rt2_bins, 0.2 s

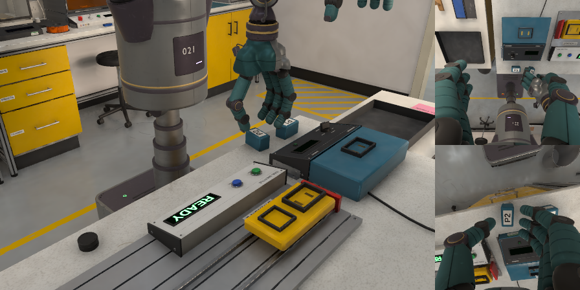R 598 -132 89, 0 0 -100, 21 98 0, 63, tips 0 -47 232, 37 44 235, 0 44 235, -37 44 235. L 751 56 397, 0 0 -100, 0 -100 0, 202, tips 0 120 232, 37 -117 234, 0 -117 234, -37 -117 234. Camera 1235 -946 558, -62 63 -47, 72 70 -1

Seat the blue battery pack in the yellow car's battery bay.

0 128 127 112 128 128 128 186 128 129 128 128 127 128 128 127 128 128 127 128 128 128 128 128 128 128 0 128 128 128 128 128 128 128 128 128 128 128 128
